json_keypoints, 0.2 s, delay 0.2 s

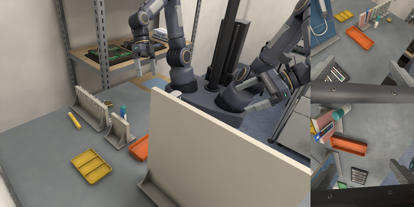R 384 -176 228, 26 44 -86, -95 -5 -31, 110. L 378 229 271, 37 -70 -61, -85 -52 8, 110. Base. Camera 1025 297 625, -69 -45 -57, -58 81 6
{"right": {"points": [352.9, -228.9, 330.3, 446.0, -172.5, 248.0, 322.7, -178.6, 207.0]}, "left": {"points": [333.7, 312.8, 344.1, 322.8, 194.7, 276.6, 433.3, 262.3, 265.7]}, "base": [0.0, 0.0, 0.000]}

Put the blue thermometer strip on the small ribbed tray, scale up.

{"right": {"points": [393.7, -213.6, 300.5, 481.9, -155.9, 213.7, 376.3, -214.1, 165.1]}, "left": {"points": [334.1, 312.8, 344.0, 323.1, 194.7, 276.4, 433.6, 262.3, 265.5]}}
